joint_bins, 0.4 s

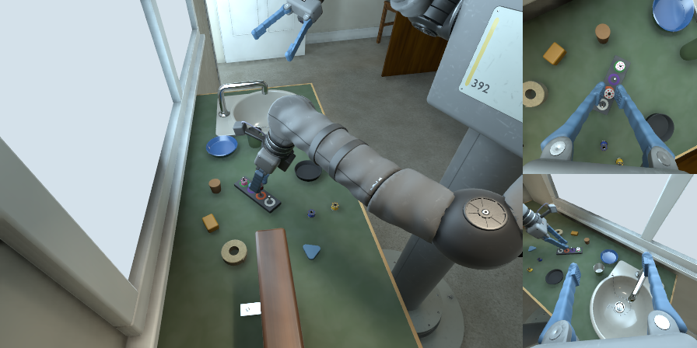R joints 124 15 95 135 41 145 132, 326 -521 1103, 84 15 -53, 30 -93 21, 124. L joints 73 -7 -86 76 -143 85 4, 516 -239 882, 22 -32 -92, -82 -57 0, 19. Camera 693 250 1434, -25 -66 -71, -91 42 -7

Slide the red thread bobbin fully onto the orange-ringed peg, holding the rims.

128 128 128 128 128 128 128 255 126 128 127 126 127 126 128 32
